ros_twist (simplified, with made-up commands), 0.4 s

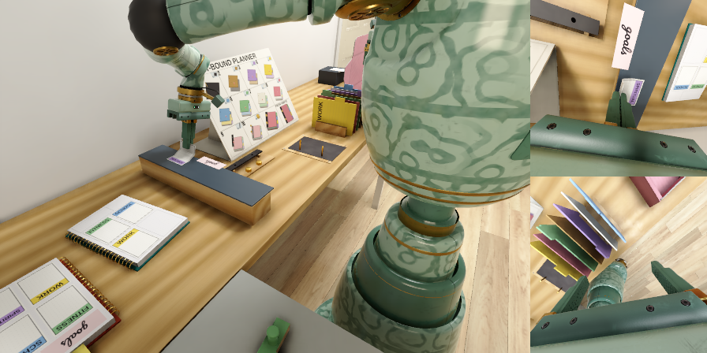R 466 -232 998, 0 0 -100, 0 -100 0, 110. L 430 464 873, -12 23 -97, -47 84 26, 0. Base. Camera -337 580 1232, 77 -35 -53, -42 -91 -1

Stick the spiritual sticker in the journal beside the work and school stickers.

right_twist: {linear: {x: 0.000, y: 0.000, z: 0.000}, angular: {x: 0.00, y: 0.00, z: 0.00}}
right_gripper: {position: 0.110}
left_twist: {linear: {x: -0.029, y: 0.046, z: 0.109}, angular: {x: -0.02, y: 0.01, z: -0.09}}
left_gripper: {position: 0.000}
cmd_vel: {linear: {x: 0.000, y: 0.000}, angular: {z: 0.000}}
